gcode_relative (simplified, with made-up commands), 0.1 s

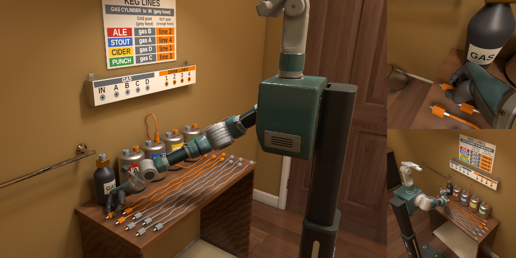R 645 195 14, -6 61 -79, 98 -9 -15, 5, tips 15 31 124, 18 59 125, 7 43 72, -10 41 64, -21 39 58. Base. Camera -152 961 727, 46 -83 -32, -87 -49 1

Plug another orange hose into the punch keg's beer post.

G91 G1 X0.0 Y0.0 Z0.0 A0.0 B0.0 C0.0 S0.0
M100 (middle) 0.0 0.1 -1.8
M100 (ring) 0.0 0.0 -1.8
